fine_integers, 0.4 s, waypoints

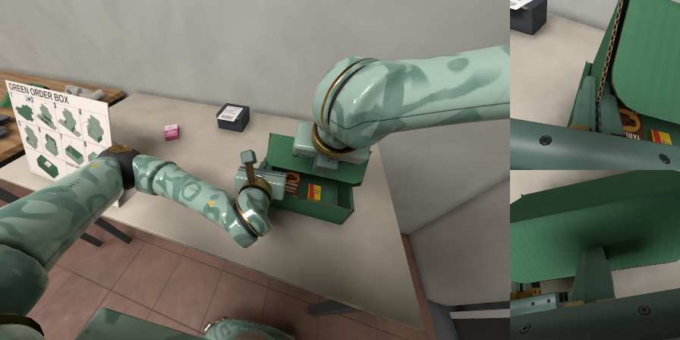R 488 -60 197, 48 -3 -88, -5 -100 0, 0. L 530 50 129, 96 -4 -26, -3 -100 4, 2. Base. Head 12 48. Camera 199 16 465, 65 14 -74, 21 -98 0
48783,-5984,19738,30258,-768,7781,0,53020,4977,12877,24551,6,18730,232,0,0,0,2092,8380

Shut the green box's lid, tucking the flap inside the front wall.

48884,-6039,19666,30242,-785,7984,13,53018,4945,12870,24508,84,18747,3055,-14,-3,4,2054,8379
